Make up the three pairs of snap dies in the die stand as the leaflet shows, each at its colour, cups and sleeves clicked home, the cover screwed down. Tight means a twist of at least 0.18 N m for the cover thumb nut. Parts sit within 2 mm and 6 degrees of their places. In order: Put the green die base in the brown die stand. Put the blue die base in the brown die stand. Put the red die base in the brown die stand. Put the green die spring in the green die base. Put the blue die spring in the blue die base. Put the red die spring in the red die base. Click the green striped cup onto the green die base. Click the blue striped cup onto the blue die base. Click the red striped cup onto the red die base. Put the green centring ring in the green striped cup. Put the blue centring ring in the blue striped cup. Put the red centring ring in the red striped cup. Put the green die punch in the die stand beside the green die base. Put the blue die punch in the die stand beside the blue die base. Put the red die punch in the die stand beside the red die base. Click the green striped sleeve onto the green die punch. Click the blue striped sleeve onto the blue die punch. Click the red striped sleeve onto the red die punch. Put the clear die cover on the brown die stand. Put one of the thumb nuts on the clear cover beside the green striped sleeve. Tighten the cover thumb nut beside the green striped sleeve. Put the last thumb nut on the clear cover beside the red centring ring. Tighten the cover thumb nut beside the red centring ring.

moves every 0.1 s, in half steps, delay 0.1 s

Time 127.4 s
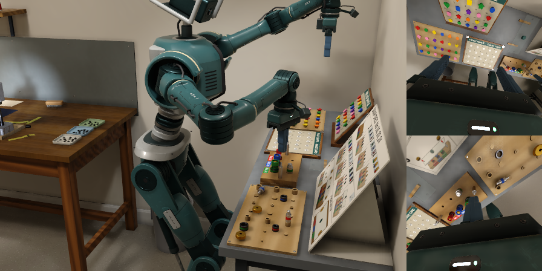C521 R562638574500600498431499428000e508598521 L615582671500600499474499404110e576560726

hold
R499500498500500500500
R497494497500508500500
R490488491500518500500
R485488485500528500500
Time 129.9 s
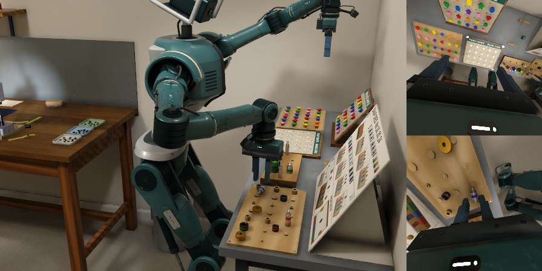C521 R544655555500600500411501546024e480598515 L615582671500600499474499404110e576560726

hold
hold
hold
R500504500
R500512500500498500500
R502518499
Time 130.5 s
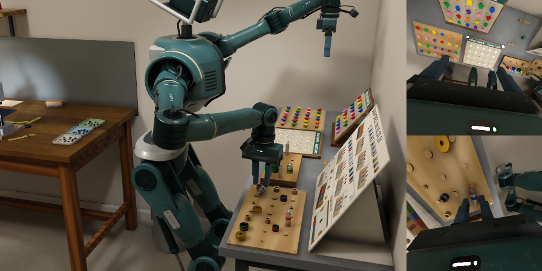C521 R544658555501600499411501546024e480599515 L615582671500600499474499404110e576560726

R503518501
R501518502
R498518501
R499512498
R500506500
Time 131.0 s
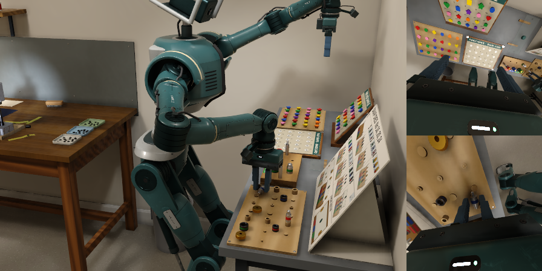C521 R544663555500600499411501545024e481600515 L615582671500600499474499404110e576560726

R500504500
hold
hold
R500500500500500500493
hold
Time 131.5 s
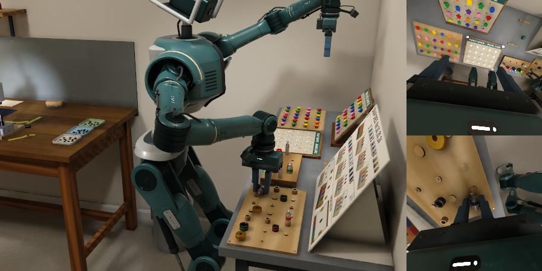C521 R544664555501600500411501545024e481600515 L615582671500600499474499404110e576560726

R500500500500500500493
hold
R500500500500500500493
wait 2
R500484500
R499470498500498500500
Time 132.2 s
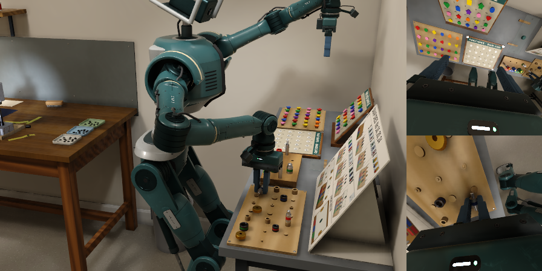C521 R544664555501600500411501545016e481600515 L615582671500600499474499404110e576560726

R501470491500486500500
R501478482500476500500
R501486476500470500500
R502492473500468500500
R502498473500468500500
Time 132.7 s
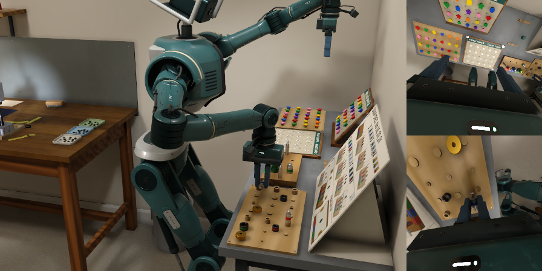C521 R544658553501600499406501534016e478598515 L615582671500600499474499404110e576560726

R501502476499468498500
R500506474499466498500
R500508474498468501500
R501514482498478501500
R501518491500488500500
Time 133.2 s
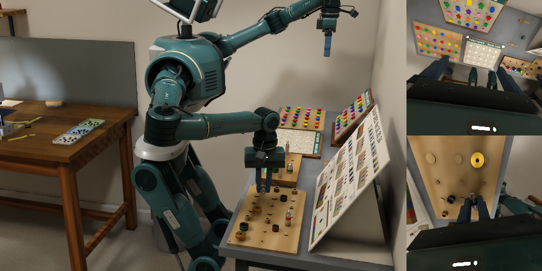C521 R544658545501600499400501503016e475596514 L615581671500600499474499404110e576560726

R498512496
R499504498500498500500
hold
hold
R501506502
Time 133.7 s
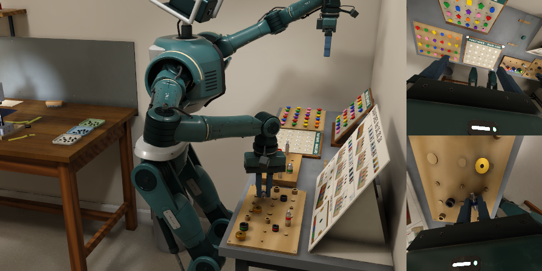C521 R544661543501600499400501494016e475597514 L615582671500600499474499404110e576560726

R501512502
R500514500
R500510500
R500506500
R500504500500500500515
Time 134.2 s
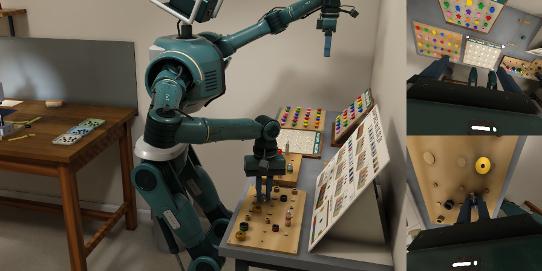C521 R544664544501600499400501494016e475597514 L615582671500600499474499404110e576560726

R500504500500500500509
hold
hold
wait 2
R500478500
R500460500498500501500
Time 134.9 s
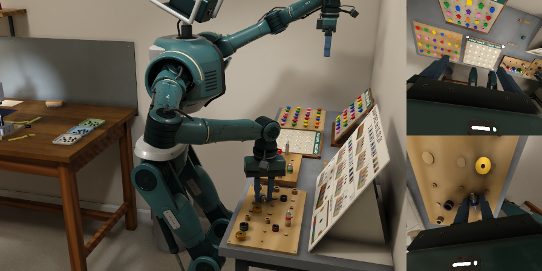C521 R544664544501600499400501494025e475598515 L615582671500600499474499404110e576560726

R500458500488500498500
R500468500476500499500e519492499
R500480500467500498500e530500500
R500488500462500498500
R498496501462500498500
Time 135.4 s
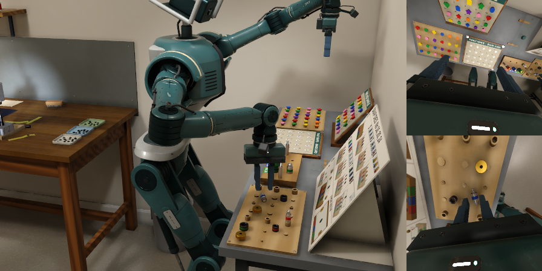C521 R544655544502599483400501494025e479596514 L615582671500600499474499404110e576560726

R500498500462500496500
R500502500462500496500
R500504500462500498500
R500506500464500497500
R500508500471500497500
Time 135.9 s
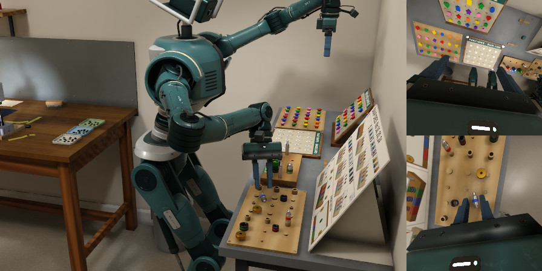C521 R544655544504588453400501494025e491602516 L615581671500600499474499404110e576560726

R500508500484500498500
hold
R498500501
hold
R500500500
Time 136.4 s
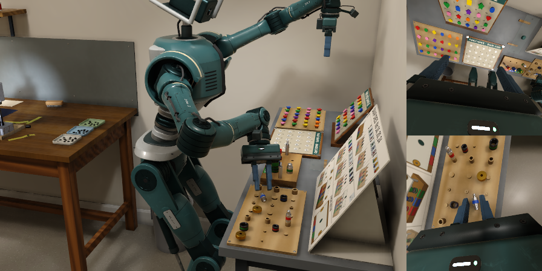C521 R544656544505579439400502494025e496605518 L615581671500600499474499404110e576560726

R501506502501502502500
R501512502e510496503
R501518502e510494503
R501518502e504496500
R500518500e504496500
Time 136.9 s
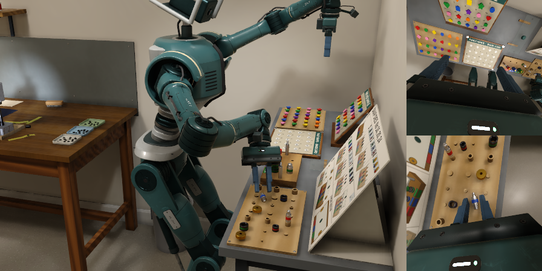C521 R544659544503579439400501495025e497605518 L615582671500600499474499404110e576560726

R500516500e504496500
R500512500e504496500
R500508500e504494500
hold
hold
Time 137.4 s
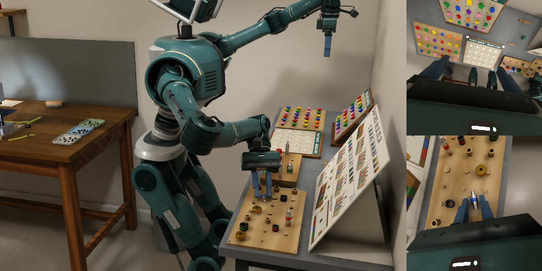C521 R544662544504579439400501495025e498604519 L615582671500600499474499404110e576560726

hold
R500500500500500500493
hold
R500500500500500500493
R500500500500500500493
hold
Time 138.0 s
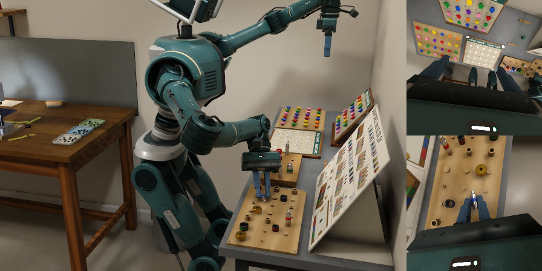C521 R544662544504579439400501495016e498604519 L615582671500600499474499404110e576560726

hold
R500500500500500500494
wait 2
R500480500
R499460498503500501500e495474493
R496460491513500501500
R491470482527500502500
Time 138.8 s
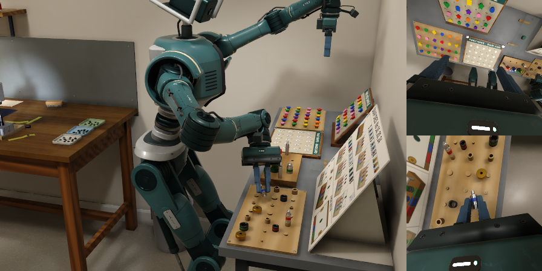C521 R544657544503580440400501495016e498601518 L615581671500600499474499404110e576560726

R489480479536500503500
R489486479539500501500
R489492479539500501500
R488494477539500501500
R490494476540500503500
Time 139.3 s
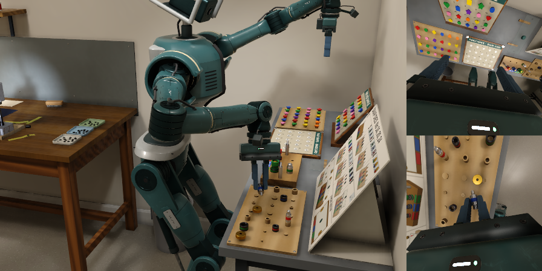C521 R541653538502596471400501495016e478593514 L615582671500600499474499404110e576560726

R490494476540500503500
R488496477538500502500
R488498477538500502500
R488498477538500504500
R490498476538500504500
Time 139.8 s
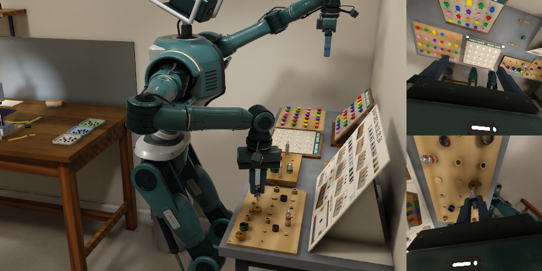C521 R537652532501600507400501495016e464589515 L615581671500600499474499404110e576560726

R490498476538500502500
R488498477538500502500
R488500477538500502500
R488502477538500504500
R488502477538500504500
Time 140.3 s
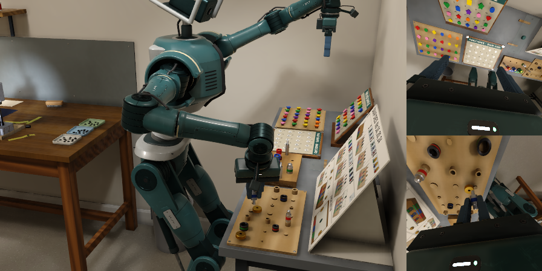C521 R534652525499591542400501495016e461588515 L615581671500600499474499404110e576560726

R488502477538500504500
R488502477538500502500
R488504477538500502500
R489506479533498502500
R491508482527498502500
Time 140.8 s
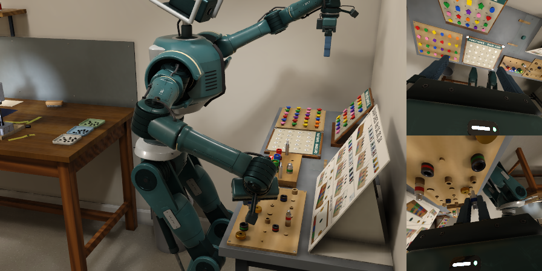C521 R531653519497569572400501495016e468592514 L615581671500600499474499404110e576560726

R496506491516500502500
hold
hold
R499498498500500500500
R499498498
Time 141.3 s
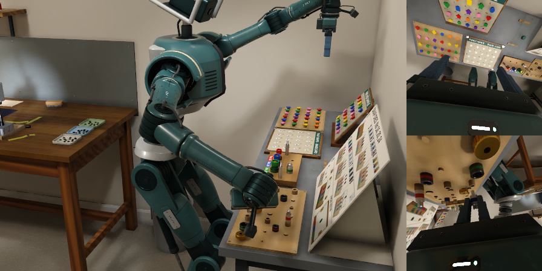C521 R530654518497562579400501495016e473594514 L615582671500600499474499404110e576560726

R500500500
R498506501
R496512500501498502500
R496512500
R498510501
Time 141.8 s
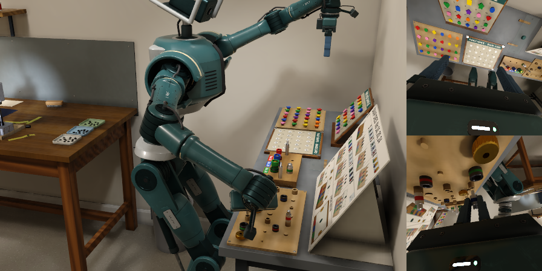C521 R529655517496561579400500494016e473595514 L615582671500600499474499404110e576560726

R501508502
R501508502
R500510500
R500512500
R500512500
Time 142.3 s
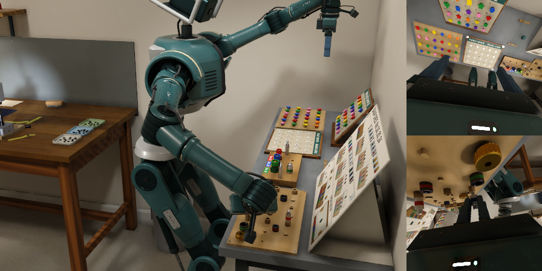C521 R529658518496561579400500494016e474596514 L615582671500600499474499404110e576560726

R498510501
hold
hold
hold
R500500500498500501515
R500500500500500500508
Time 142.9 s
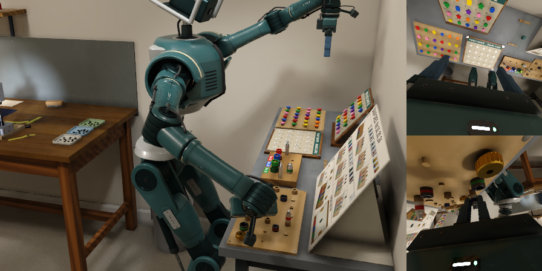C521 R529659518496561579400500494016e475596514 L615582671500600499474499404110e576560726

R500500500500500500500
hold
hold
hold
R500480500
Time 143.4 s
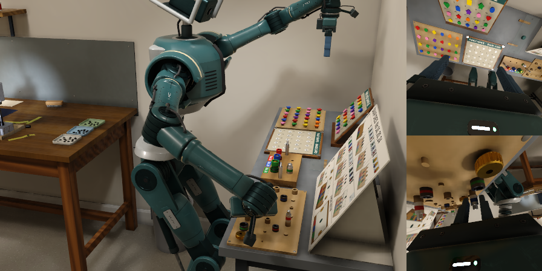C521 R529659518496562579400500494024e475596514 L615582671500600499474499404110e576560726

R500462500
R500460500491500499500
R500468500480500498503
R500480500471500497500
R500490500466502497500
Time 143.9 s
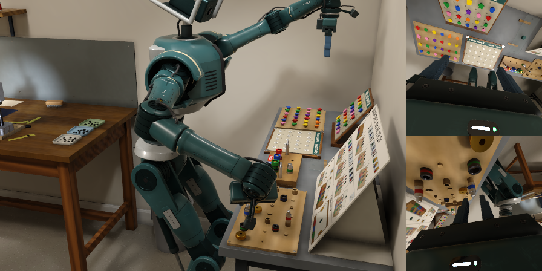C521 R529651517496570572400500494027e470593514 L615582671500600499474499404110e576560726

R500496500464502497500
R500498500462502498500
R501500502462500498500
R500500500464500497500
R502500499464502497500
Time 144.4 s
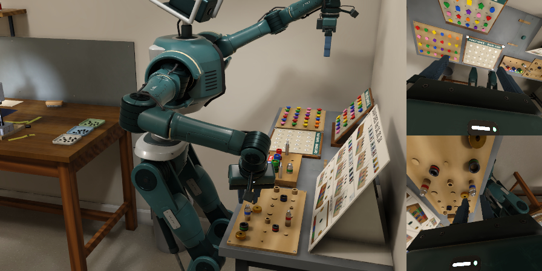C521 R529650518498590543400500495027e460588516 L615582671500600499474499404110e576560726

R500500500462502498500
R500502500462500498500
R500504500462500498500
R500508500466502497500e489502500
R500510500471502499500e494504500
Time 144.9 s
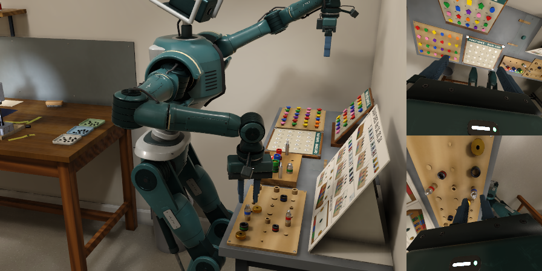C521 R530651517500600510400500496027e455586517 L615582671500600499474499404110e576560726

R500506500483500501500e499502498
hold
hold
hold
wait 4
R498510501
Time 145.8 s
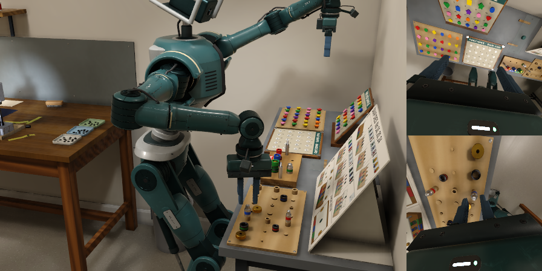C521 R530652517500600499400500497027e455586517 L615582671500600499474499404110e576560726

R498520501
R500526500
R499526498
R499522498
R500518500
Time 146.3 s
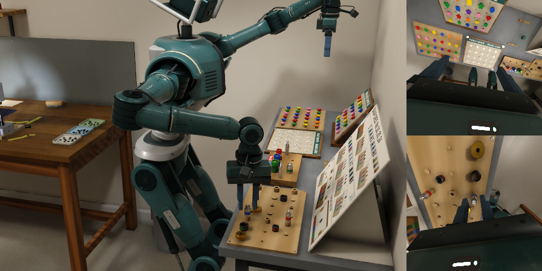C521 R529657517500600499400500497027e456587517 L615582671500600499474499404110e576560726

R501512502
R500506500
hold
R500502500
R500500500500500500493
